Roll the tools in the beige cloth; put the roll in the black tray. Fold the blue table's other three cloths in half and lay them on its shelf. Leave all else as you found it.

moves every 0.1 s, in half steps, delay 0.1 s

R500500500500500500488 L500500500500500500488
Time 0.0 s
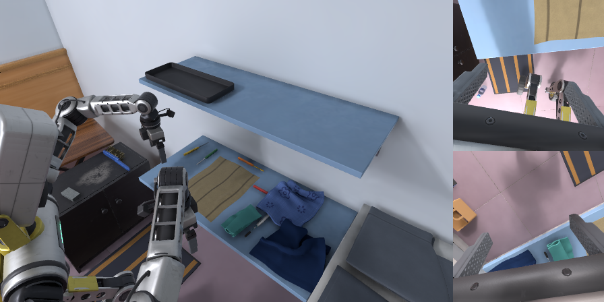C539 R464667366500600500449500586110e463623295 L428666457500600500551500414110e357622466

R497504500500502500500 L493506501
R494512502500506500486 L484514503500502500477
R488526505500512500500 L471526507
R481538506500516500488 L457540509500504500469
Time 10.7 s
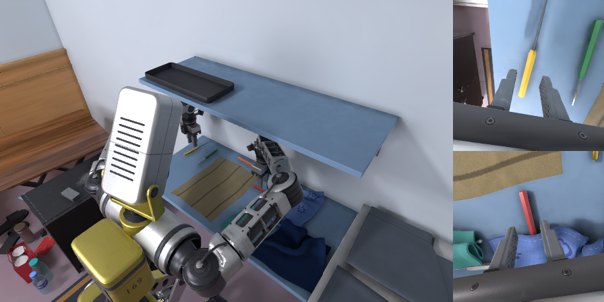C539 R531708453500600500564500577032e535639382 L450709526501600500565500424034e396645478

R501536499501498501500 L499532499500500500496
R500532497 L497528500e505506503
R500524497 L497520500
R500512500501500499497 L500510500
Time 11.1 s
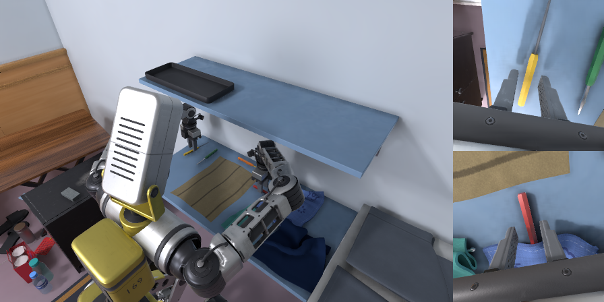C539 R531715453499600500564500577032e536643382 L450715526500600500565500424030e397647478

R500504500
hold
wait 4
L500502500
L500504500
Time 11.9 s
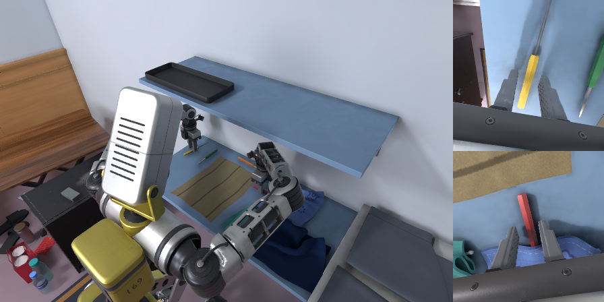C539 R531716453500600501564499577029e536644382 L450716526501600500565500424030e397647478

L500506500
L500506500
L500506500
L500504500
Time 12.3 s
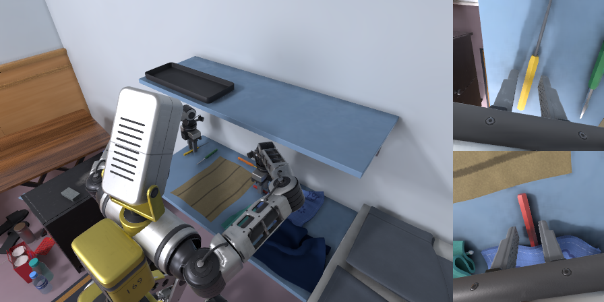C539 R531716453500600501564499577029e536644382 L450717526500600500565500424030e397648478

L500504500
L500504500
L500506500
L500506500
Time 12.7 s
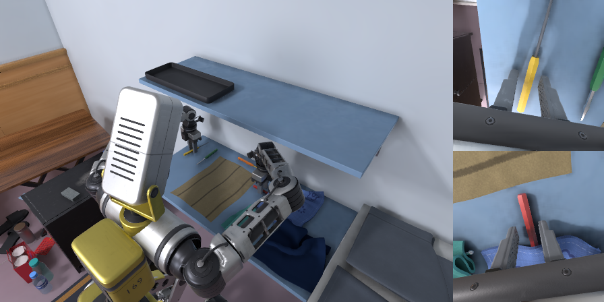C539 R531716453500600501564499577029e536644382 L450718526501600500565500424030e397648479

L500504500
L500504500
L500506500
L500500500
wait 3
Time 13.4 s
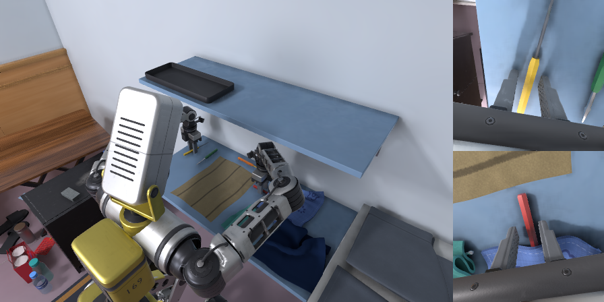C539 R531716453500600501564499577029e536644382 L450719526500600500565500424030e397649479

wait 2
R500504500
R500510500500500500496 L500500500500500500496
R500514500 L500498500
R500512500
R500506500
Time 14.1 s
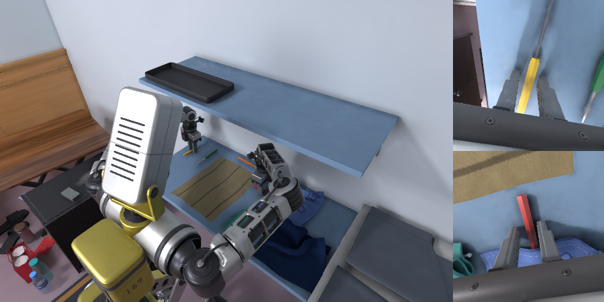C539 R531718453500600501564499577025e536645383 L450719526500600500565500424026e397649479

hold
hold
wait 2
R500500500500500500474 L500500500500500500474
hold
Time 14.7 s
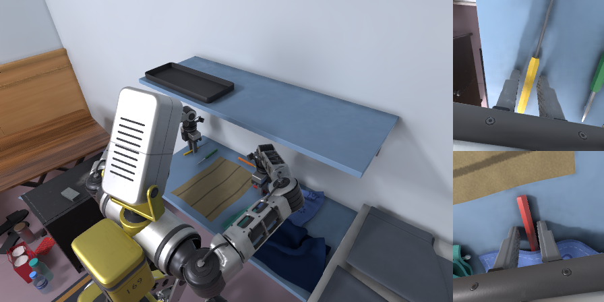C539 R531718453500600501564499577025e536645383 L450718526501600500565500424024e397649479

hold
hold
hold
hold
L500470494
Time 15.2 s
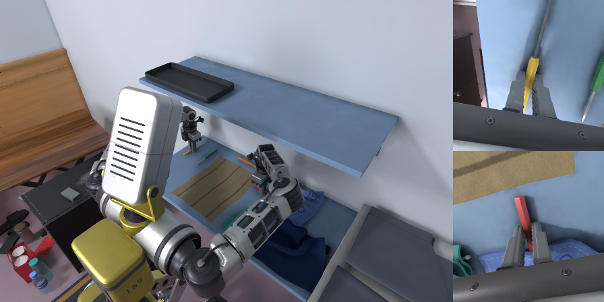C539 R531718453500600501564499577012e536645383 L450718526501600500565500424012e397649479

L499444490
L500450484500502500500
L498472480499506501500
L500482473499512501500
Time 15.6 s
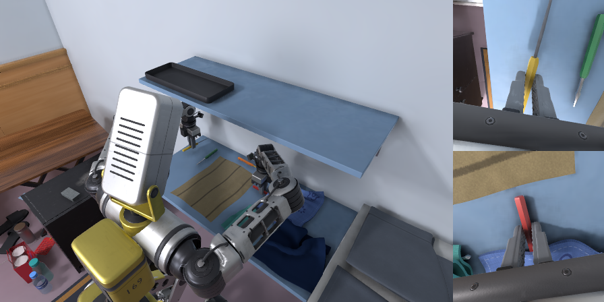C539 R531718453500600501564499577012e536645383 L450710524501600500565500424012e394645478

L502484466500516500500
L504488459500522500500
L507488454500526500500
L507490451500530500500e486484496
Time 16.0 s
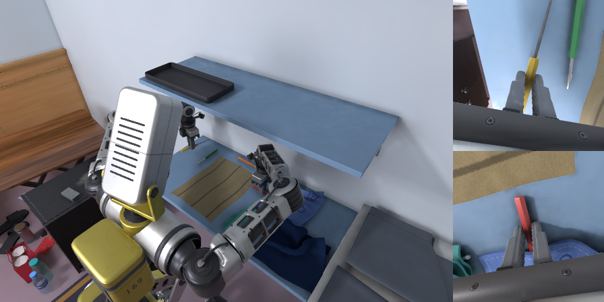C539 R531718453500600501564499577012e536645383 L450706516500600500555500416012e390643477

L509492450499534501500e488486495
L509494447499536501500
L510494445500536500500
L509496444500536500500
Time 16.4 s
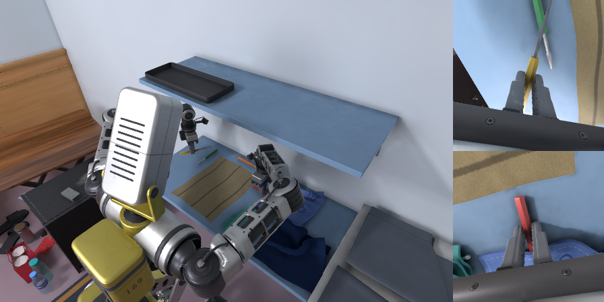C539 R531718453500600501564500577012e536645383 L452705505500600500532500405012e386640476

L510498445499536501500
L510498448499534501500
L512498450500532500500
L512500450500530500500
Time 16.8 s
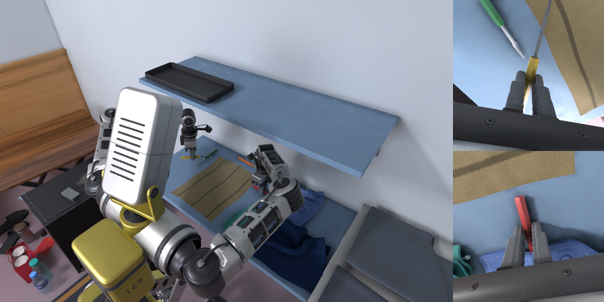C539 R531718453500600501564499577012e536645383 L454704493499600500505500400012e385640476

L513502448499530499500e507492499
L516504446497534500500
L516504443499536501500
L518508442500536500500
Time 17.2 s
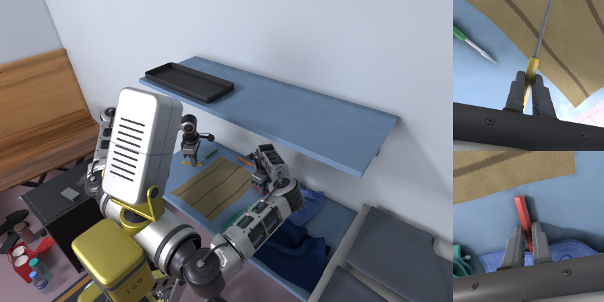C539 R531718453500600501564499577012e536645383 L457704481500600500480500402012e386639476

L518508442500536500500
L518508444500534500500
L516510446499532499500
L514512450497530500500
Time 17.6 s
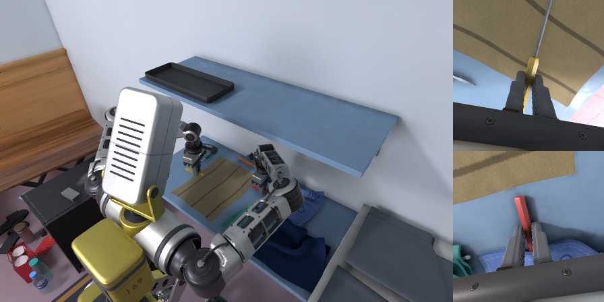C539 R531718453500600501564499577012e536645383 L461706468499600501454500411012e391639477

L514512456499526501500e527494500
L512512465500520500500
L509512474500514500500
L505516482500508500500
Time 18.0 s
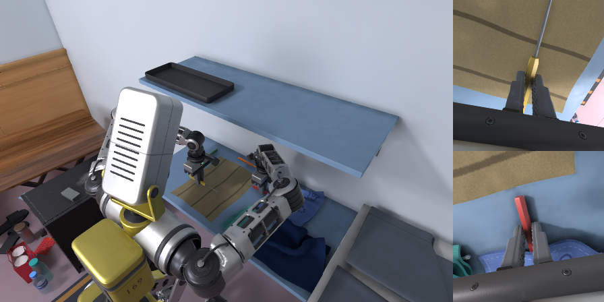C539 R531718453500600501564499577012e536645383 L464708458499600500437500422012e397638477

L502520490
L500526494
L499530496
L500528497
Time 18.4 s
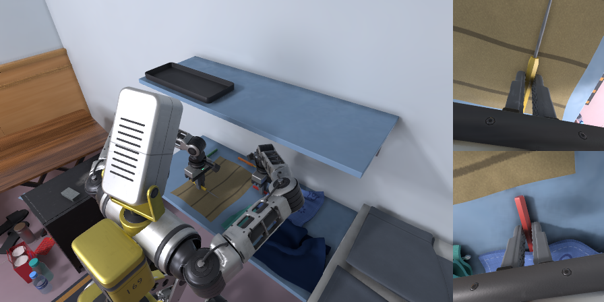C539 R531718453500600501564499577012e536645383 L465713456499600500435500424012e399640477

L501520499
L500510500
hold
hold
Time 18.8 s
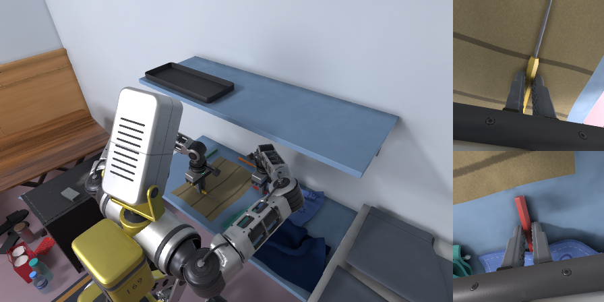C539 R531718453500600501564499577012e536645383 L465717455499600500435500424012e400642478

hold
L500500500500500500510
hold
hold
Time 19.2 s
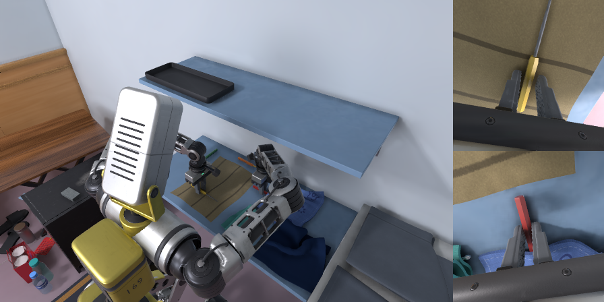C539 R531718453500600501564499577012e536645383 L465718455499600500435500424022e400642478

hold
hold
hold
L501470501500500500504
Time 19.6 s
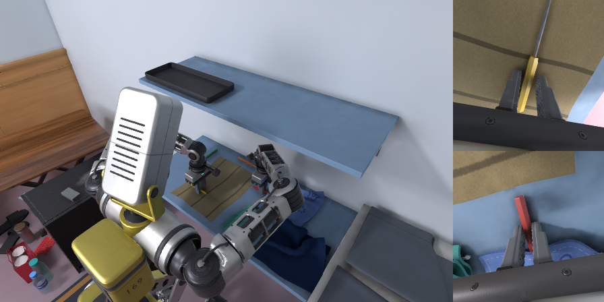C539 R531718453500600501564499577012e536645383 L465718455499600500435500424022e400642478

L502442506500500500505
L501450510500498500500e488474495
L499474514500496500500
L500486518500490500500
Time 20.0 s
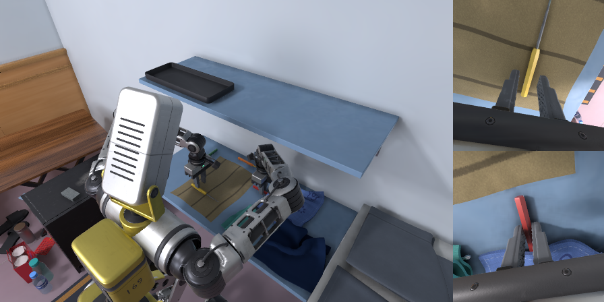C539 R531718453500600501564499577012e536645383 L465708457499600500436500424027e398638477

L501490526500484500500
L499490533500480500503
L498492537500476500500
L500492540500472500500
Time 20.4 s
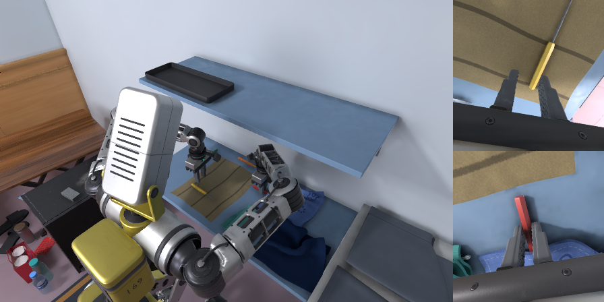C539 R531718453500600501564499577012e536645383 L465706463500600500446500416030e396638477

L500494543500470500500
L500494545500466500500
L499496547500464500500
L499496547500464500503e494498500
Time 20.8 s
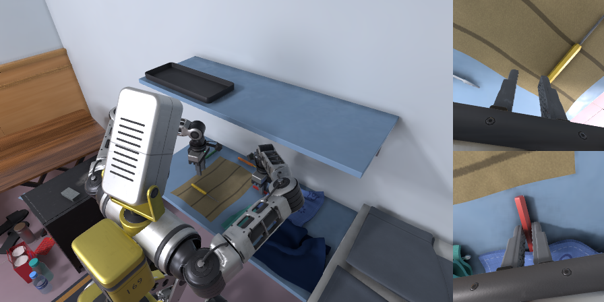C539 R531718453500600501564499577012e536645383 L465704473500600500468500405030e394638477

L500496548500464500500e499494499
L501496547501464499500
L501498547501464499500
L502500544500466500500
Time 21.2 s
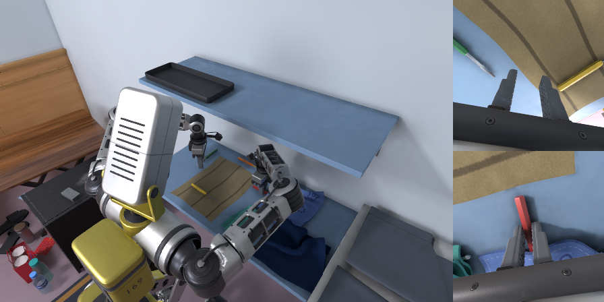C539 R531718453500600501564499577012e536645383 L465704483500600500496500400033e394638477

L503500540500468500500
L505500539500468500500
L505500539500468500500
L508502539500468500500
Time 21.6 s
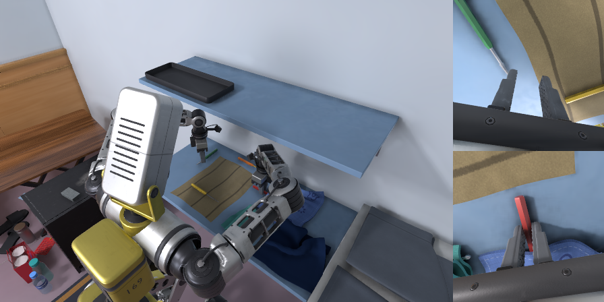C539 R531718453500600501564499577012e536645383 L466704492500600499521499402033e395639477

L509504540500466500500e518500500
L507506542501464501500e520498498
L507506542503464500500e521502500
L509508540501464499500e523508501
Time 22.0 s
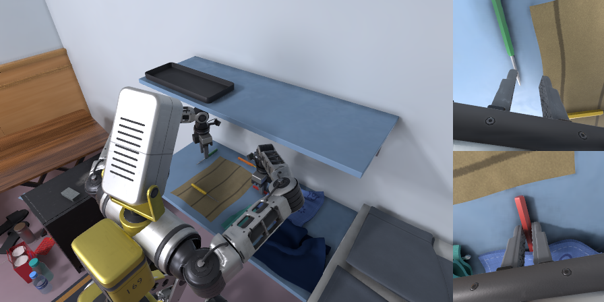C539 R531718453500600501564499577012e536645383 L467705501500600500547500412033e400639477

L509510537500466500500e524510500
L509512535500470500500e527510500
L508512533500472500500
L507512529500476500500
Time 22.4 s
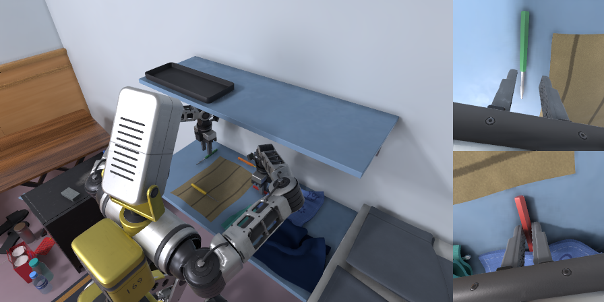C539 R531718453500600501564499577012e536645383 L469707510500600499567499426033e405641477

L507514520501482499500
L508516515501490499500
L504520510
L504524507
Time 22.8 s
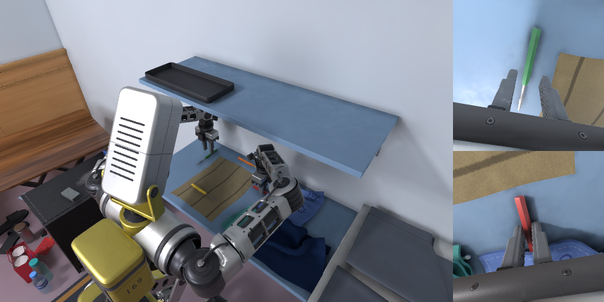C539 R531718453500600501564499577012e536645383 L471710514500600499576499434033e409644477

L504526504
L503518500
hold
hold
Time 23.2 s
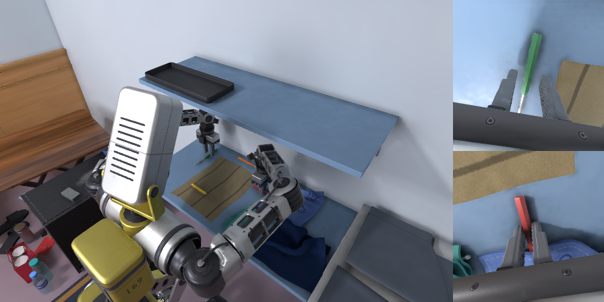C539 R531718453500600501564499577012e536645383 L471715515501600500575499434033e411647477

L500500500500498500500
hold
hold
L499506501501500501496
L500514503501498501493
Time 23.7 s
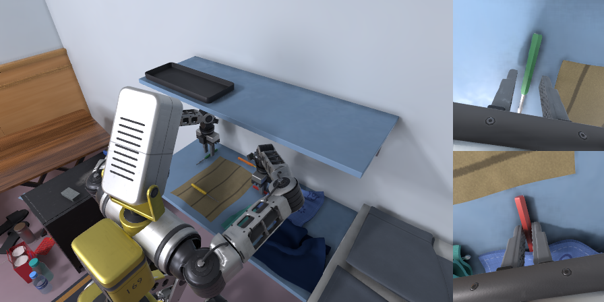C539 R531718453500600501564499577012e536645383 L471715515501600500576499435033e411647477

L500518503
L500516503500498500500
L500508503500498500500
hold
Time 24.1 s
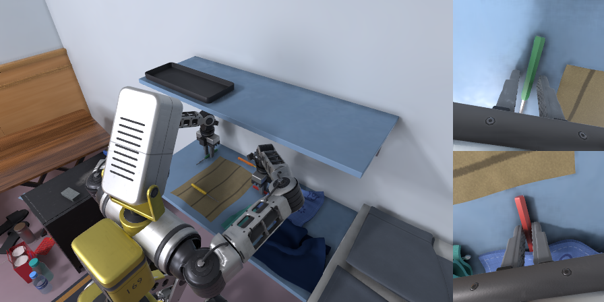C539 R531718453500600501564499577012e536645383 L471718515500600500577500436026e412649477

hold
L500500500500500500474
hold
hold
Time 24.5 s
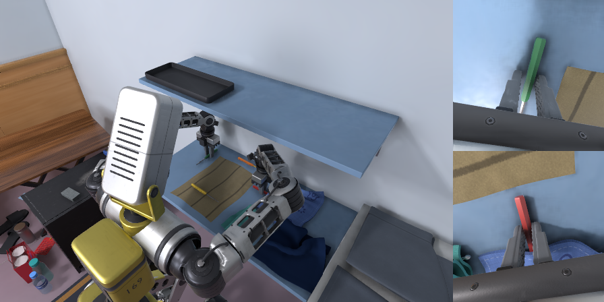C539 R531718453500600501564499577012e536645383 L471718515500600500577500436012e412649477

hold
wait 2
L498472494
L498446489e487466498
L497452484500502500500
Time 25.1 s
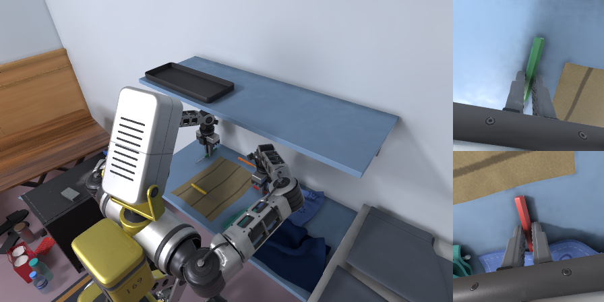C539 R531718453500600501564500577012e536645383 L471714515500600500577500436012e411648477

L496474480499506501500
L496484474500512500500
L496484469500516500500
L495486464500522500500
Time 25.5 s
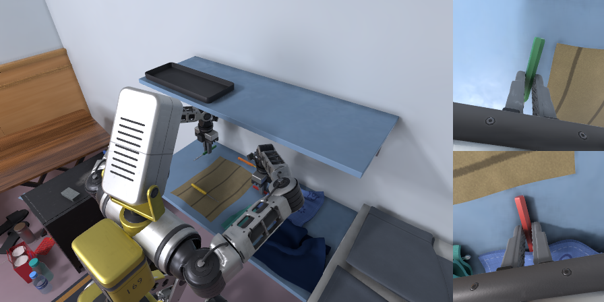C539 R531718453500600501564499577012e536645383 L470708509500600501573500431012e407642477

L495490461499526501500
L495490459499530501500
L496490456500534500500
L497492454500534500500e483490499
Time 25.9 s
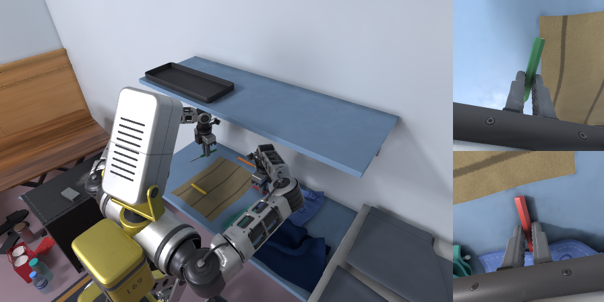C539 R531718453500600501564499577012e536645383 L469706501499600500557501418012e403640477

L499494453499536501500e487488498
L499496453497536500500e487490498
L499496453499536499500
L500496455500536500500
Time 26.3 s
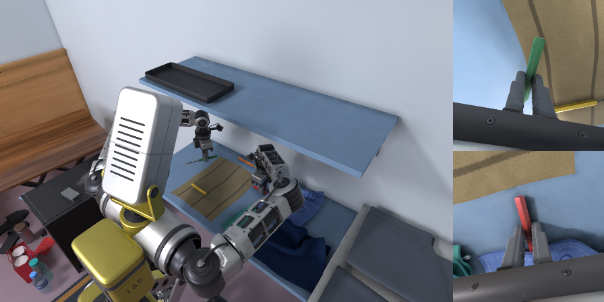C539 R531718453500600501564499577012e536645383 L469704490500600500532500405012e399638477

L501496456500534500500
L503498458499532501500
L504500459499530501500
L505502458500532500500
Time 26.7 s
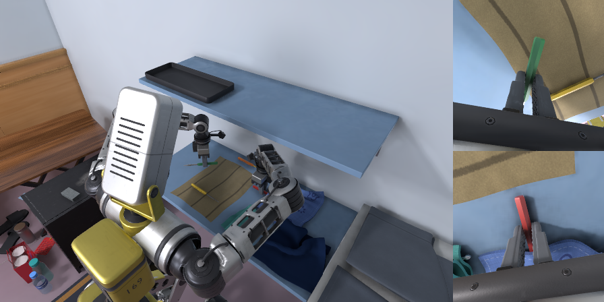C539 R531718453500600501564499577012e536645383 L469704481500600500506500400012e398637477

L507504457500534500500
L510504454500534500500
L511504453500534500500e516490497
L511504453499536499500
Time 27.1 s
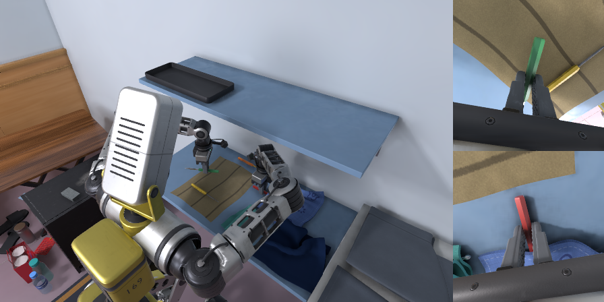C539 R531718453500600501564499577012e536645383 L471704471500600500480500402012e400637477

L511506453497536500500
L513508454499536501500
L513508454500534500500
L511508458500530500500
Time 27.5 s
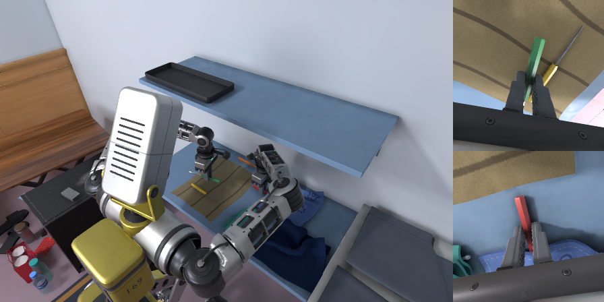C539 R531718453500600501564499577012e536645383 L474706460500600500454500411012e404637476

L511508464500526500500
L510510469500522500500
L507510475499518499500
L505510482499510499500
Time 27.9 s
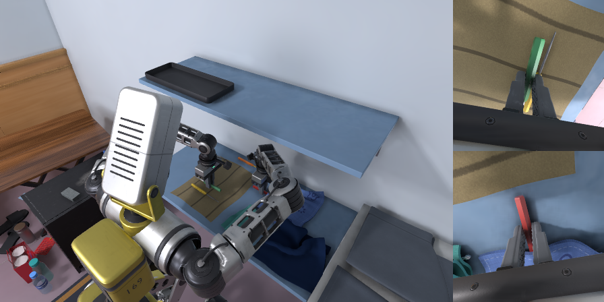C539 R531718453500600501564499577012e536645383 L476708452499600500438500422012e409637476

L505514488500506500500
L503522492
L500528494
L500528497e506506500
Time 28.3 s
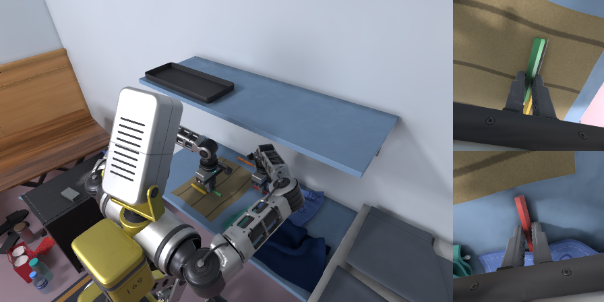C539 R531718453500600501564499577012e536645383 L477712450500600500435500424012e412639476

L500522497
L500512500
hold
hold
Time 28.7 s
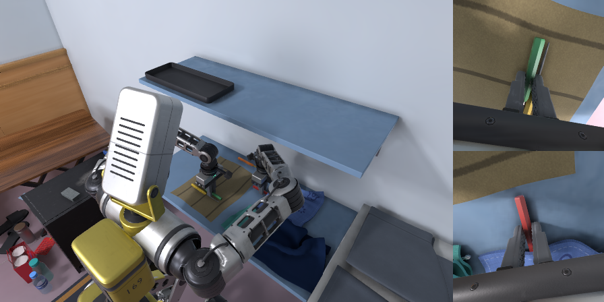C539 R531718453500600501564499577012e536645383 L477716449500600500435500424012e413641476

hold
L500500500500500500510
L500500500500500500507
hold
hold
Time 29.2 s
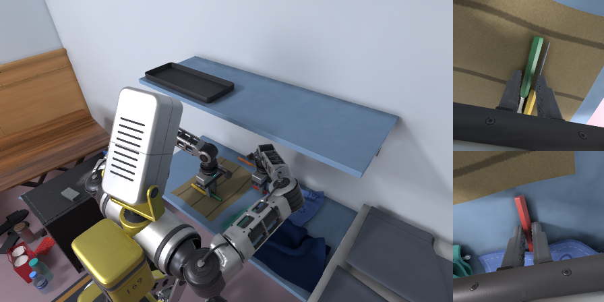C539 R531718453500600501564499577012e536645383 L477716450500600500435500424019e413641476

hold
hold
L501470501500500500503
L502446506500500500505
